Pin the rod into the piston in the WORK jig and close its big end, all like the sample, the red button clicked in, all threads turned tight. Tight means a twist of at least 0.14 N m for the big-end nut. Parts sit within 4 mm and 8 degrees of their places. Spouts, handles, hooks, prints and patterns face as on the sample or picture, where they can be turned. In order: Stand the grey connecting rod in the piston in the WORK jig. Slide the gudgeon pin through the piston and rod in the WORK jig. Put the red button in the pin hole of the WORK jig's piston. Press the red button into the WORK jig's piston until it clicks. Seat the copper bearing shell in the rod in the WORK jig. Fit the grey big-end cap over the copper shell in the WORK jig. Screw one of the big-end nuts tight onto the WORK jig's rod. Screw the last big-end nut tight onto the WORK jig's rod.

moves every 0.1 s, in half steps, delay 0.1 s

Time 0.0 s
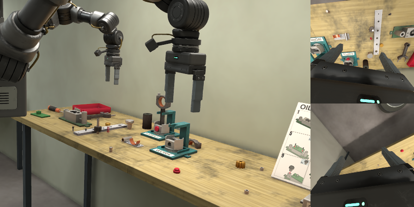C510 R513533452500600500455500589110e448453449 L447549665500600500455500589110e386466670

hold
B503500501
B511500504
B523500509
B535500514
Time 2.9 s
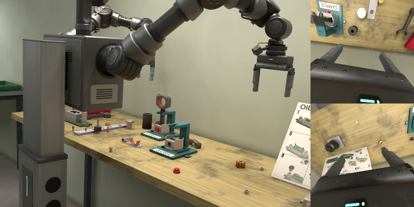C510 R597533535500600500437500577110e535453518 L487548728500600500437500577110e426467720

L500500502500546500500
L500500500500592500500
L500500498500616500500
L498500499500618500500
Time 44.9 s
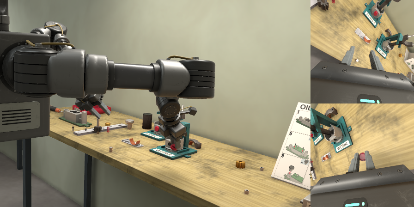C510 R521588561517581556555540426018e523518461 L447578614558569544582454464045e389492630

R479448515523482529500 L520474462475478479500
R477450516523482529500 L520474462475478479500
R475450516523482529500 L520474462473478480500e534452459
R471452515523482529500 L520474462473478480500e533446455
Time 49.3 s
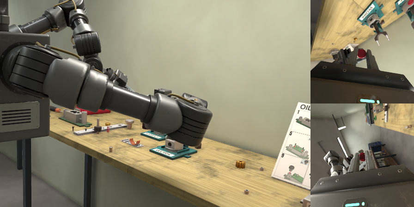C510 R486551573426500567500600500018e519544459 L482553572576560526511450586025e414471599

hold
hold
R500500498500500500522
hold
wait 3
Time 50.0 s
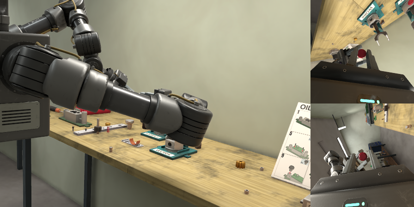C510 R486552572426500567500600500040e519544459 L482553572576560526510450586025e414471599

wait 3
R512500499 L494500501
R527500494 L491500504498498500500
R550504478 L500506510494492499500
R564508458 L518516514489484498500
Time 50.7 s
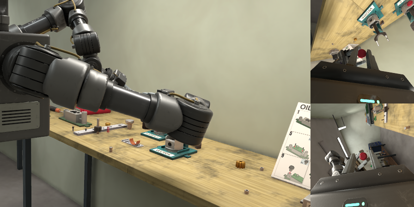C510 R491552571426500567500600500040e519543458 L482553573575561526509452587025e413471599

R564514430 L544532522485476497500
R554520407 L568546529481472498500e531550499
R541522394 L575560538479468499500e533562500
R534518389e500486405 L568568544479466497500e533572502
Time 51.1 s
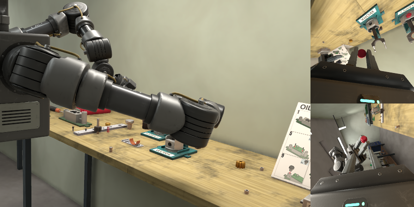C510 R503555554426500568500600500040e521542444 L494562579570563532491463592025e419480599

R528516391e499480410 L556574546480466494500
R526516399e494484421 L546578547480468492500e525598517
R519512424e493494444 L536582547480468492500e515606521
R513508452 L528586549482466492500e507612521
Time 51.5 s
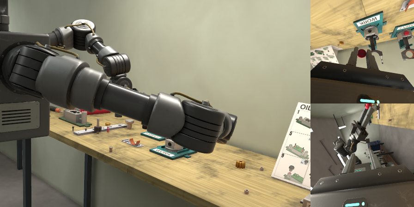C510 R508559533426500568500600500040e520539428 L504578589564566539467477592025e424499602

R507504478 L524588548482464492500e505616513
L521586544482466492500e500610508
R500500500 L522582542484466492500e499610502
L526576539486466491500e498606492
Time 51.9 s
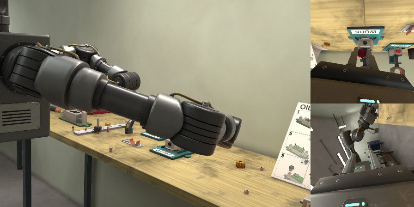C510 R509559530426500567500600500040e519539426 L509595598557568546445491583025e425522603

L529566536488470493500e503584479
L532552531490476492500
L526532523495486495500
L516516515497494497500
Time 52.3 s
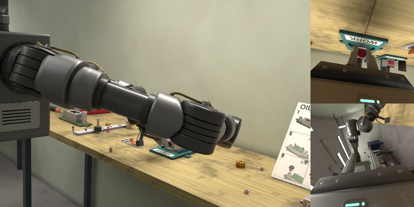C510 R509559530426500567500600500040e519539426 L514607605552569550431499572025e426534598

L508504506
hold
L500500500
hold
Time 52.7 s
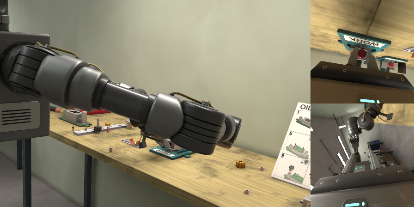C510 R509559530426500567500600500040e519539426 L515607606552569550430500572025e427535598

hold
L500500502500498500500
L503500503
L508500506
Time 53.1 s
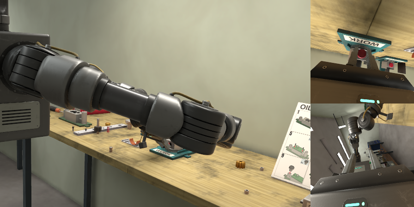C510 R509559530426500567500600500040e519539426 L516608606552569551430500571025e427535597

L510500508
L511500510
L510500508
L508498506
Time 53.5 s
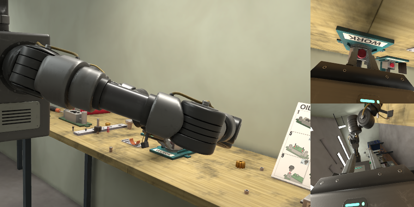C510 R509559530426500567500600500040e519539426 L518608608552569551430500571025e428535596

hold
L503498503500500500500
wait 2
L501500504
L500500502500500500511
hold
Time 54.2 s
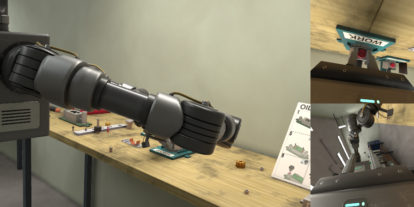C510 R509559530426500567500600500040e519539426 L518608608551569550430500571025e428535596

hold
L498500500
hold
hold
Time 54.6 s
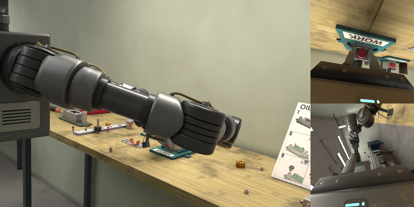C510 R509559530426500567500600500040e519539426 L518608608551570550430500571036e428535596

hold
L494496493
L484490485
L466476477502502501500
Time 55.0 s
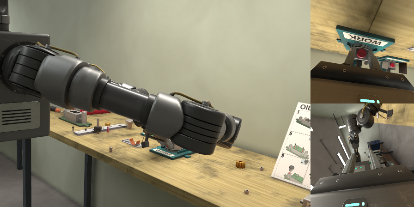C510 R509559530426500567500600500040e519539426 L517607606551570550430500571036e427535597

L448464471505506505500
L431448479508510508500e472488546
L421438494509512510500e466480555
L413436516511514510500e462458556
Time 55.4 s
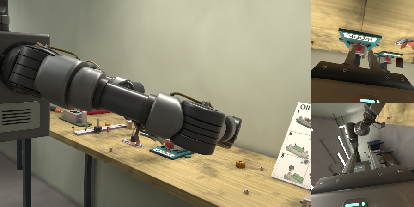C510 R509559530426500567500600500040e519539426 L504597602551570550435493576036e422532606

L413440531513516511500e461434554
L408450544513516513500e456414556
L405458551511514514500e449404553
L402470556511514512500e444404550
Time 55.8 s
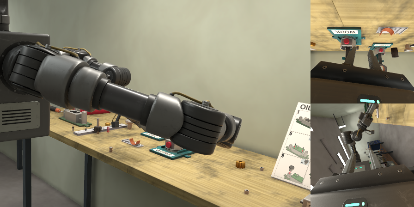C510 R509559530426500567500600500040e519539426 L486587610552569550445482581036e413516617

L401478558511514512500e430430553
L399492559511514514500e417462557
L398502557511514514500e413490558
L397512553511514512500e404502555
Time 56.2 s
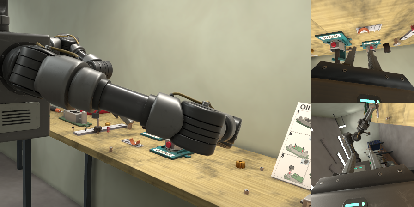C510 R509559530426500567500600500040e519539426 L465584621551569551455471585036e396507629

L398518549511514512500e401508550
L401522540511514512500e399516542
L409518534511514510500e402516537
L430514525508510506500
